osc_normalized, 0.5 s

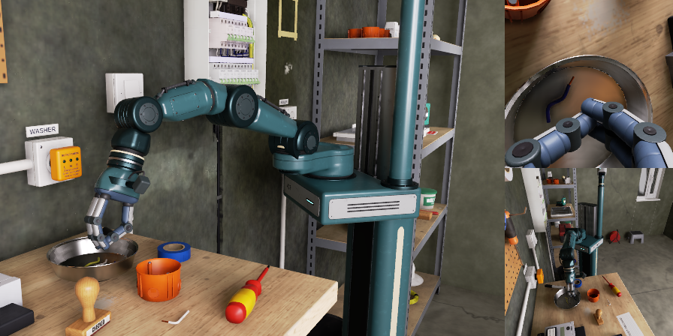R 632 375 62, 29 31 -91, 83 38 40, 0, tips 0 -2 119, 10 1 121, -10 3 123. Camera 604 1202 352, -26 -94 -20, -96 26 1

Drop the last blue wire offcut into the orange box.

[-0.031, -0.009, -0.036, -0.163, -0.124, 0.482, 0.84, 0.000, -0.014, 0.001, 0.000, 0.014, 0.002, 0.000, 0.014, 0.003]
